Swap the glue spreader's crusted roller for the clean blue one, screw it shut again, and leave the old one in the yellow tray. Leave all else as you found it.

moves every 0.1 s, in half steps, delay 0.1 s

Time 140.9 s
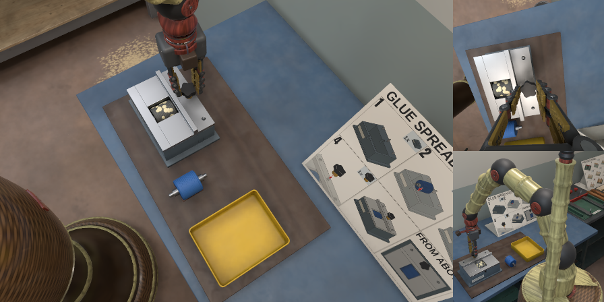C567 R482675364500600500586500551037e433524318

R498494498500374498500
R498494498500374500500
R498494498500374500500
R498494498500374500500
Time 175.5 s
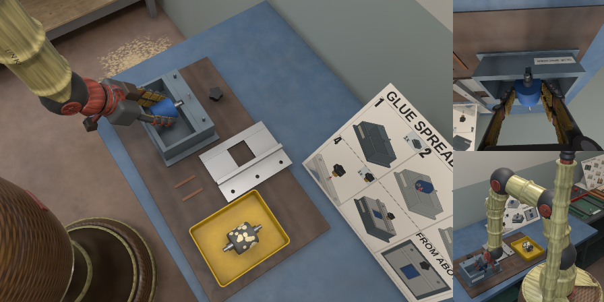C567 R466688354550580532446500584055e421528319

R501486496
R501476496
R499474496
R500480498
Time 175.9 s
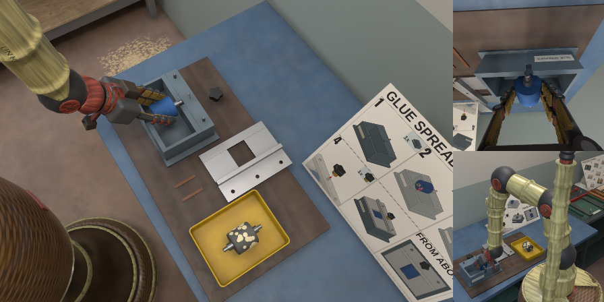C567 R467685354550580532447500584055e420527318

R500488498
R500492498
R499494496
hold
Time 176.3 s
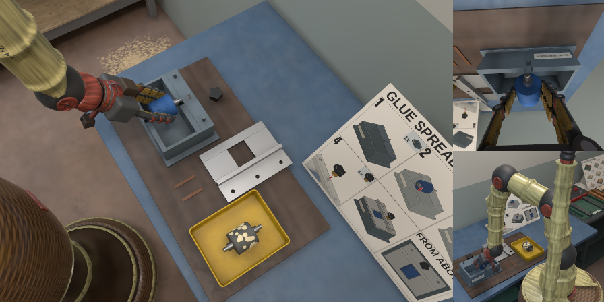C567 R466684354550580531447500585055e419525317

hold
hold
R500498498
R500504498
R500508498
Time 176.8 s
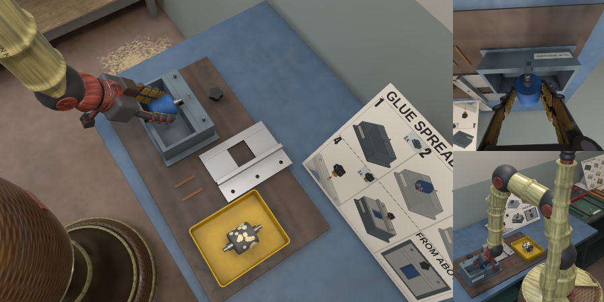C567 R466684354550580531447500585055e419525317

R500508498
R500508500
R498508500
R498508498
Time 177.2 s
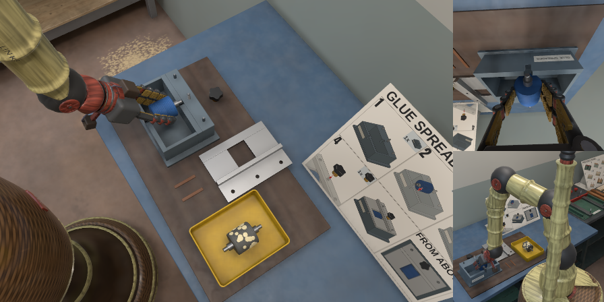C567 R466686354550581531447500585055e420527318

R500506498
R502506498
R502508498
R499508496
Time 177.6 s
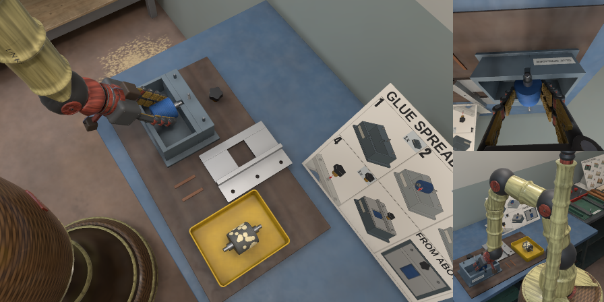C567 R466689354550580531447500585055e421529319

R499508496
R500508498
R500508498
hold
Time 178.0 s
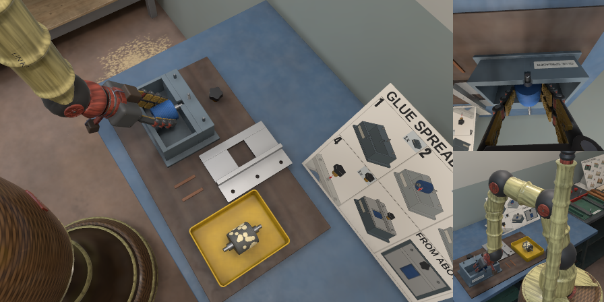C567 R466691354550580532447500585055e422531320

R500496498
R499496496
hold
hold
hold
